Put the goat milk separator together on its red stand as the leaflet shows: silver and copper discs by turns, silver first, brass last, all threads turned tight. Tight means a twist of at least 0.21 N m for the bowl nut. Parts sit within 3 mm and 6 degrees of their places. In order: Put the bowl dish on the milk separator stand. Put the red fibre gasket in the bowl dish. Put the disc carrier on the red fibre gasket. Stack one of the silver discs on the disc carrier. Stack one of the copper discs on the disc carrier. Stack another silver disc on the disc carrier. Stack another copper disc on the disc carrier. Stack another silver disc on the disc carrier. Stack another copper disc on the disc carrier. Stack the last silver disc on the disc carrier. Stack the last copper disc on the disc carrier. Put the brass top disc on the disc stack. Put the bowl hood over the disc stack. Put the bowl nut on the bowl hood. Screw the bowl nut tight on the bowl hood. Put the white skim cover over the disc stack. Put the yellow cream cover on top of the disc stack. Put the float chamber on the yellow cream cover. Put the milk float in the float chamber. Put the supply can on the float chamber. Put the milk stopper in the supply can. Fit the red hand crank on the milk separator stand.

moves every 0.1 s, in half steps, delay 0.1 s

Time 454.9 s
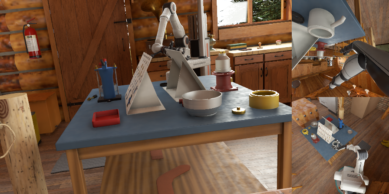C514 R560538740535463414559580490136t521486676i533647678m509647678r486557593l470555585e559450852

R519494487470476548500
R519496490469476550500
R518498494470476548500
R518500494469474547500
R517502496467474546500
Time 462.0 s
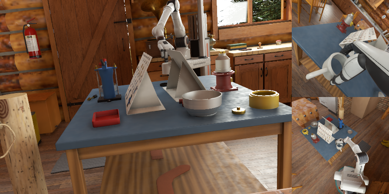C514 R540562753499600499530499405117t521496678i534634678m509635678r486560580l469559573e570444861

R495488540504514501500
hold
R500498500
hold
hold
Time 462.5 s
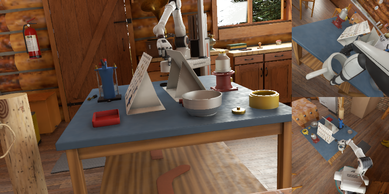C514 R539560762499600501518501402117t521496678i534634679m509635678r486560580l469559573e574441869

hold
B500501500
B498505500
B496512500
B495518500
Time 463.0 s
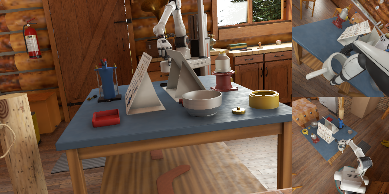C514 R539560762499600501518501402117t521496678i534634679m509635678r486560580l469559573e575441869

B494524501
B492529501
B490534501
B488539501
B487545501
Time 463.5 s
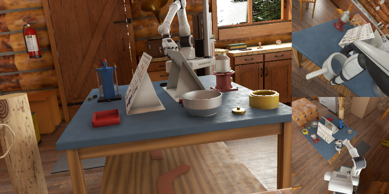C514 R551560753499600501519501402117t521496678i534634679m509635678r486560580l469559573e586441859

B486550501
B485553501
B484557501
B483560501
B482563501
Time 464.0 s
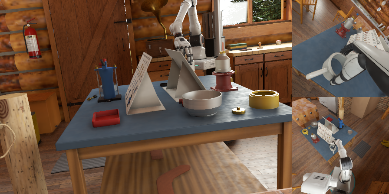C514 R577560732499600501519501402117t521496678i534634679m509635678r486560580l469559573e613441836

B481566502
B480568502
B480568501
B480570501
B480569502
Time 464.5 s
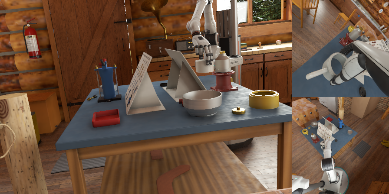C514 R607560707499600501520501402117t521496678i534634679m509635678r486560580l469559573e644441812

B480569502
B480568502
B480569501
B481566501
B482563502
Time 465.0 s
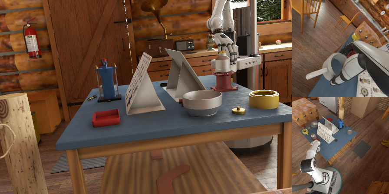C514 R639560682499600501520501402116t521496678i534634679m509635678r486560580l469559573e675441787

B483561502
B483559501
B485554501
B486549501
B487545501
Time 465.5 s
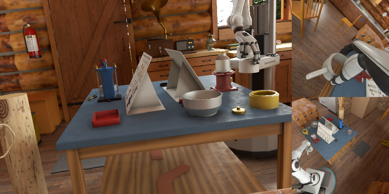C514 R664560663499600501521501402116t521496678i534634679m509635678r486560580l469559573e696441771

R500496503498500499500 B488541501
B490536501
B491531501
B493525500
B495519500
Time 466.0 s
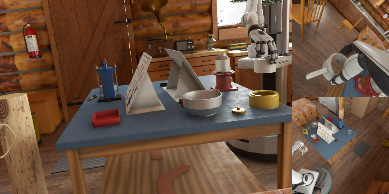C514 R682560649499600500521501402116t521496678i534634679m509635678r486560580l469559573e714441757

B496513500
B498507500
B501504499
B506507497
B513514492
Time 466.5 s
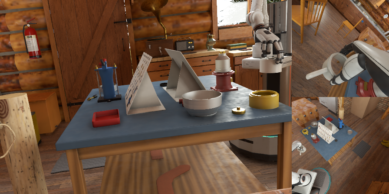C514 R686559645499600500521500402116t521496678i534634679m509635678r486560580l469559573e718441751

B521523487
B528531482
B533536479
B538540475
B542545473
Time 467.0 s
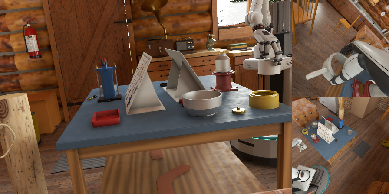C514 R677559630499600500516500401116t521496678i534634679m509635678r486560580l469559573e715441736

B544548472
B545549471
B545548471
B543545472
B540543474
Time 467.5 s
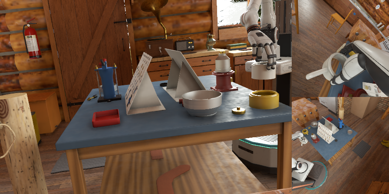C514 R654560601499600500504501400116t521496678i534634679m509635678r486560580l469559573e702441698

B536538477
B531533480
B524527484
B516519489
B509511494
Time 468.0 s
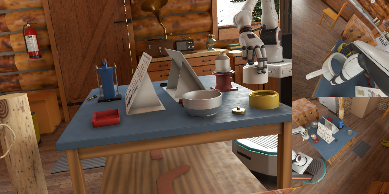C514 R637560584500600501497501400116t521496678i534634679m509635678r486560580l469559573e695441681

hold
hold
hold
hold
R485476504500508500500
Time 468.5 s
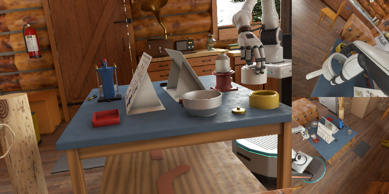C514 R635560582499600501496500400116t521496678i534634679m509635678r486560580l469559573e693441678

R468450506500518500500
R453428510500526500500
R445422511500532500500
R441416510500534500500
R440414512502534501500
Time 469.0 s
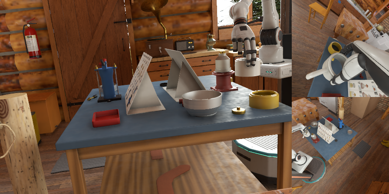C514 R624544584500600500474500403116t521496678i534634679m509635678r486560580l469559573e697439683

R441412515502536501500
R443412516501538503500
R444414523501540503500
R448416532502544501500
R460428545502548501500
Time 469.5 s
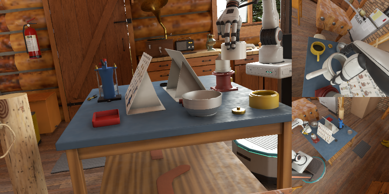C514 R608522588500600500441501419116t521496678i534634679m509635678r486560580l469559573e700438686

R470442554501552503500
R489462566501552503500
R505480574502552501500
R512488582504552500500
R514492583504552500500
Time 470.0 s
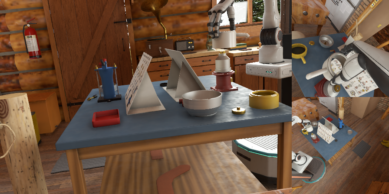C514 R603511603501600499412500452116t521496678i534634679m509635678r486560580l469559573e707437692

R514494579504550500500
R515494573504546500500
R511496557505538498500
R507496539505528498500
R504500522505516498500
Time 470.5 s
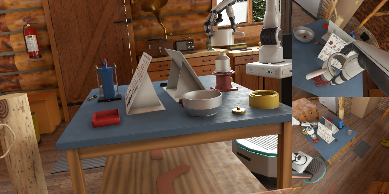C514 R607510623501600499400501498116t521496678i534634679m509635678r486560580l469559573e715438700

R504500513t501517502m499489500r500501499
hold
R503498504
hold
hold
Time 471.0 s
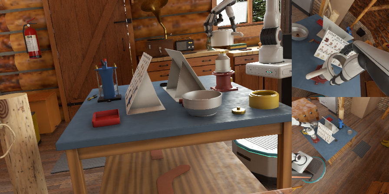C514 R608510626501600501400501502116t522496678i534633679m508635678r486561579l469559572e715438700

R501496503
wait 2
R501498503
hold
Rt499517503m501490500
hold
R500500500
hold
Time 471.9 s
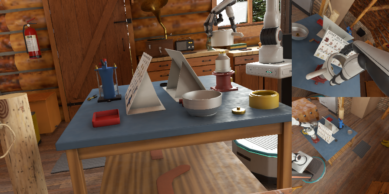C514 R608510626501600502400501502117t521495678i534633679m509635678r486561579l469559572e715438700

R501498503
hold
hold
R500516500498500499500
R500536500
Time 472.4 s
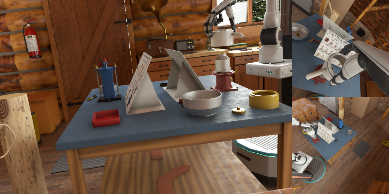C514 R608511626501600501400501502117t521495678i534633679m509635678r486561579l469559572e715438700

R501556503
R501566503
R499572502
R500572500
R500570500
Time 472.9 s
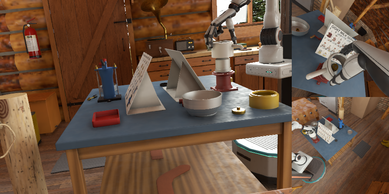C514 R607530626502600501400502502117t521495678i534633679m509635678r486561579l469559572e713437697

R501568503497500501500
R501550503
R502530501
R500516500
R499508502
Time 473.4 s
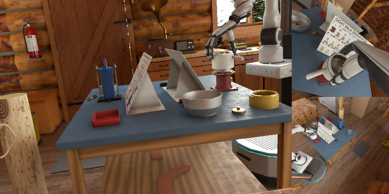C514 R608543625502600500400502502117t521495678i534633679m509635678r486561579l469559572e709437695

R501502503
R501500503
hold
hold
hold
R501510503497498501500
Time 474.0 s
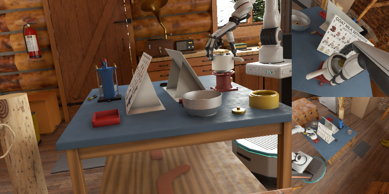C514 R607544626502600500400502502117t521495678i534633679m509635678r486561579l469559572e709437694

R500522504495496502500
R501524503
R501520503
R501512503
hold
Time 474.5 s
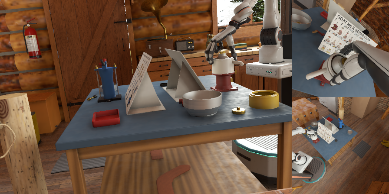C514 R607550626501600498400501500117t521495678i534633679m509635678r486561579l469559572e708437694

hold
R502502501t500509501i500495500m500495500
Rt499500500i500499500m500499500
Rt500499500i500501500m500501500
R501500503t500499500i500502500m500502500
Rt501499500i500502500m500502500
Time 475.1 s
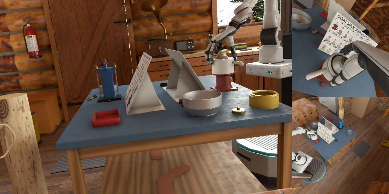C514 R608550626501600498400501500123t521492677i534635678m509637678r486561579l469559572e708437693

Ri500502500m500502500
hold
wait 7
R500472500
R502440501
R501410503t500499499i500505500m500504500r500499502l499499502
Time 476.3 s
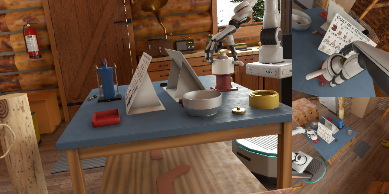C514 R607544626500600498400500500125t522492677i534637678m509638678r486561579l469559572e711437696

R503402499500498500500t500497499i499506500m500506500r501497509l500497507
R505414480500486500500t500494499i499507500m500507500r500499507l500498505
R509438460501470498500t500496499r500499503l502498507
R513464439501454498500t500499500i500502500r499500503l502499505
R515480427500446500500l501498504
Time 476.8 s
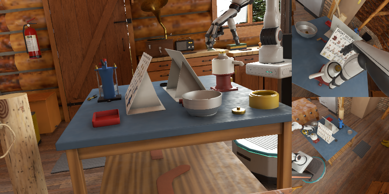C514 R609525618501600499402501480136t522487676i533647678m509646678r486558588l470556582e714438699

R516492423500442500500r500500503l500500503
R516500423500440500500r500500503
R516512425498442499500r500500503
R516522423496444498500r500499502
R516534425496444500500r500499502l501500500
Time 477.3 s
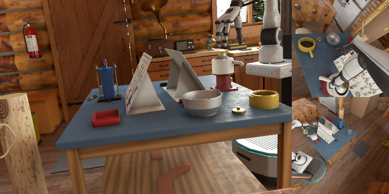C514 R614526597501600502427502432136t522487676i533645678m509646678r486558593l469556585e706438692

R514544424496442500500
R513552426496444500500
R516556425496444498500
R516558423496442498500
R515558422496442498500
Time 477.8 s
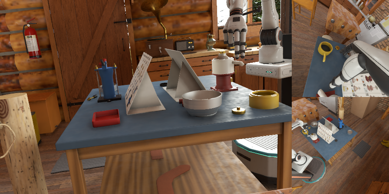C514 R617540575500600503474503403136t522487676i533645678m509646678r486557594l470556585e691442676

R516556425496444498500
R516556425496444500500
R516556425494444499500
R516556425496444498500
R514558424496444498500
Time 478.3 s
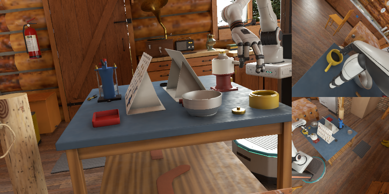C514 R621556554499600502528502404136t522487676i533645678m509646678r486557594l470556585e673456655

R514558424496444498500
R515552431498448499500
R514546437498454499500
R509538451498462499500
R506528467498470499500
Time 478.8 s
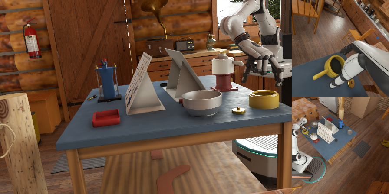C514 R624569536499600501569502428136t522487676i533645678m509646678r486557594l470556585e662483635

R505514480498482499500
R505508489
hold
R500500500
hold
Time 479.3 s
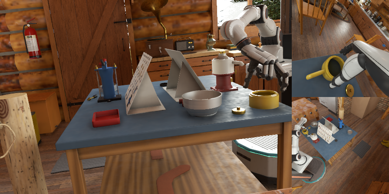C514 R625572532499600500575501433136t522487676i533645678m509646678r486557594l470556585e660491631

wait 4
R502496501
hold
R501496503
hold
hold
R500522504
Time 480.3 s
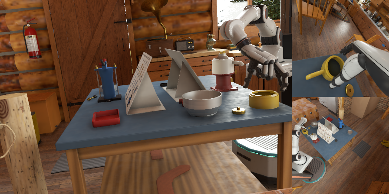C514 R625572532499600500574501433136t522487676i533645678m509646678r486557594l470556585e660491631

R498544504
R498550504
R499534502
R501516503
R503504504
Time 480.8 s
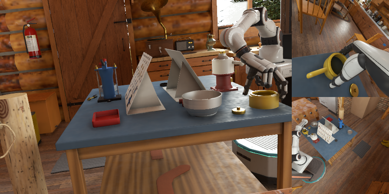C514 R624582532499600501574501433136t522487676i533645678m509646678r486557594l470556585e659494630

hold
Rt500504501i500499500m500498500
Rt500507501i500497500m500496500
Ri500500499m500496500
Rt500504500i501506498m500496500
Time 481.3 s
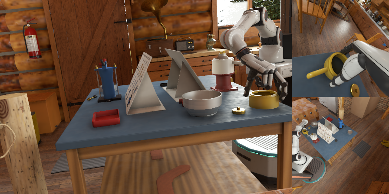C514 R624582532499600500574501433127t522493677i533639680m509643678r486557594l470556585e659494630

Rt500498500m500496500
Rm500496500
Rm500495500
R502498501t500499500m500495500
Rm500495500
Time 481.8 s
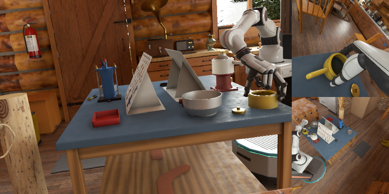C514 R624582532499600500574501433127t522491677i533641679m509637678r486557594l470556585e659494630

Rm500500499
Rt500509502i500501500m500497500r500500498l500500498
Rt500518503i500497501m500493500r500500496l501500496
Rt500523503i500493501m500489500r500500496
Rm500488500r500500496l501501496
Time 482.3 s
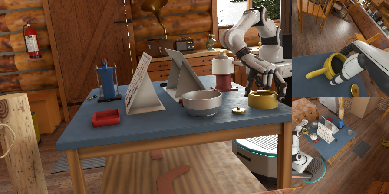C514 R624582532499600500574501433120t522497678i533640680m509636678r486557591l470556582e659494630

Rm500485500r500500496l501501496
Rm500484500r500501496
Rr500501496l500501497
Rr500501496l500501497
hold
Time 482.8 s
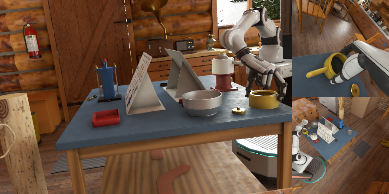C514 R624582532499600500574501433117t522498678i534637680m509636678r486558584l470558576e659494630

Rt498517501r499501497l500501497
hold
Rr499502498l500501498
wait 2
Rt500508501i500499500m500492500
Rt501500500i500499500m500499500r500499500
Rt500499500i500501500m500501500
Rt500499500m500502500
Rt499499500i500500501m500502500
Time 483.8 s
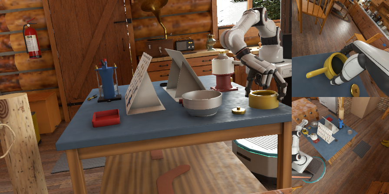C514 R624582532499600500574501433120t522496678i534638680m508638678r486559580l469559572e659494630

Rt499498500i500503500m500502500
Rt499494499i500507498m500508500r500499503l501498505
Rt500493499i500509497r500498508l500498505
Ri500509497r500499506l501497505
Rt500498499r500500504l501499506
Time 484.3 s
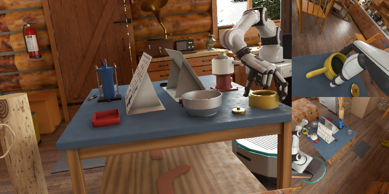C514 R624582532499600500574501433135t521488676i534644679m509646678r486557587l469556578e659494630

Rt500499499i500505498r500500503l501499506
Ri500502499r500500503
Ri500501500r500500503l500500502
Rt500499500r500500503l500500501
Rr500500503
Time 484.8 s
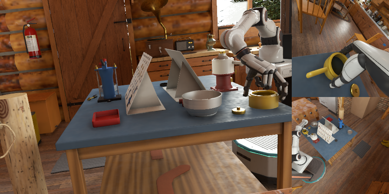C514 R624582532499600500574501433136t521487675i533645678m509646678r486557592l469556584e659494630

R501488503l501500501
R501472503
R501450503
R501432503
R501444503
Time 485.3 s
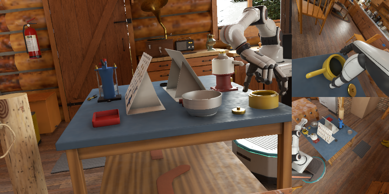C514 R624572532499600500574501433136t521486676i534646678m509646678r486557594l470555585e660491631

R503482504
R501508503
R502510501
R502502501
R503500504
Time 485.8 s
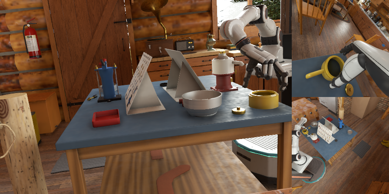C514 R624571532499600500574501433136t521486676i534646678m509646678r486557594l470555585e660491631

hold
R501498503
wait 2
R499522502
R497544501
R499550502
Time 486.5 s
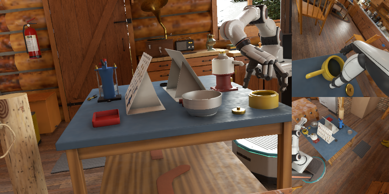C514 R624573532499600500574501433136t521486676i534646678m509646678r486557594l470555585e660491631

R501536503
R501518503
hold
hold
Rt500507501i500497500m500497500
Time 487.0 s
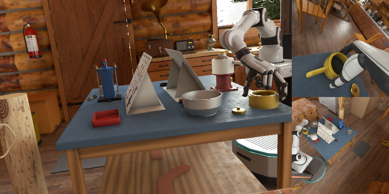C514 R624582532499600500574501433136t521486676i534646678m509646678r486557594l470555585e659495630

Rt500509501i500495500m500495500
Rt500507501i500495500m500495500
Rt500505500i500495500m500495500
Rt500505500i500495500m500495500
Ri500496500m500495500
Rt499500500i501500500m500499500
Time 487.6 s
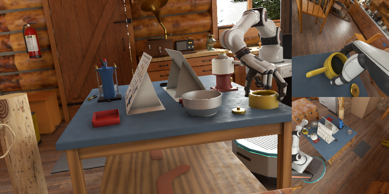C514 R624582532499600500574501433119t522497676i534637678m508638678r486557594l470555585e659494630

Rt500509501i500497501m500496500r500500498l500500498
Rt500519501i499492501m500492500r500500496l501500496
Rt501525501i499488501m500488500r500500496
Rr500500496l501501496
Rt501524501i499487501m500487500r500500496l501501496
Rr500501496
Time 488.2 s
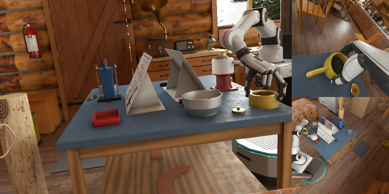C514 R624582532499600500574501433115t522500677i534636678m508637678r486557587l470556579e659494630

Rr500501496l500501497
Rr500501496l500501497
R501494503
R501480503r499501497l500501497
R499462506498502499500
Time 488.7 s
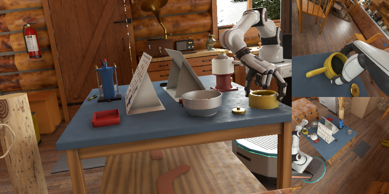C514 R624581532499600500574501433115t522500677i534636678m508637678r486558582l470558574e659494630

R498438521498506499500t500524501r499502498l500501498
R496422538500510500500
R492412556500514500500
R490416569503518499500r500502499
R488418572503520499500
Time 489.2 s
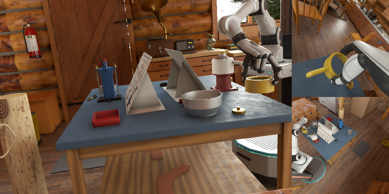C514 R622562543499600499566500425115t521500677i534636678m508637678r486560580l469559572e663473641

R488418572501520498500
R490418573501518498500
R489416575503518499500
R489418575503520499500
R487420579503522499500
